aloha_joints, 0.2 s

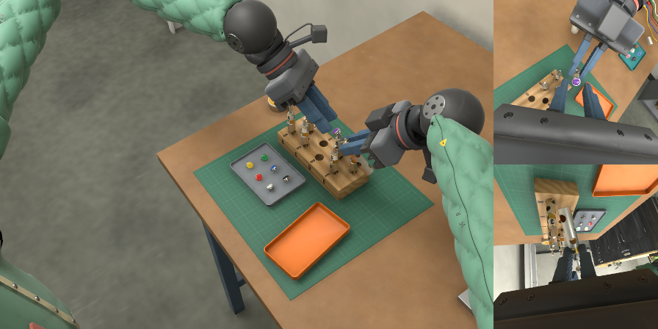R joints 94 32 -90 95 -45 68 -66, 736 64 146, -38 64 -67, -86 -51 0, 13. L joints 108 55 -99 122 95 -48 -155, 713 103 188, 34 -58 -74, -73 -66 18, 26. Torso joints 499. Camera 365 -438 869, 21 60 -77, 89 -45 -11
[1.879, 0.959, -1.722, 2.130, 1.655, -0.832, -2.703, 0.23, 1.632, 0.560, -1.567, 1.663, -0.779, 1.181, -1.150, 0.12, 0.499]

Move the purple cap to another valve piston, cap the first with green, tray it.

[1.869, 0.946, -1.725, 2.122, 1.642, -0.825, -2.696, 0.23, 1.632, 0.561, -1.566, 1.662, -0.779, 1.182, -1.150, 0.00, 0.499]
